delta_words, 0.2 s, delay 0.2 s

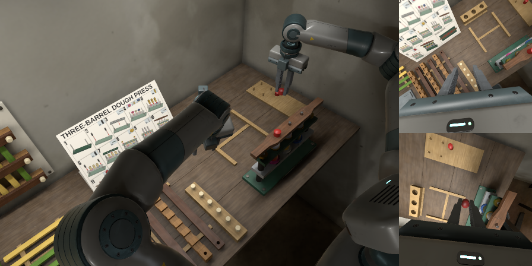R 271 761 882, 0 100 1, 77 1 -64, 23. L -31 683 548, -10 93 36, 96 0 28, 47. Base. Camera 997, -5 75 66, 100 6 0

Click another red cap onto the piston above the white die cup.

R left 3 up 28 near 135 tipnear 1 ccw 6 close 23 L right 0 tipaway 0 B500500500
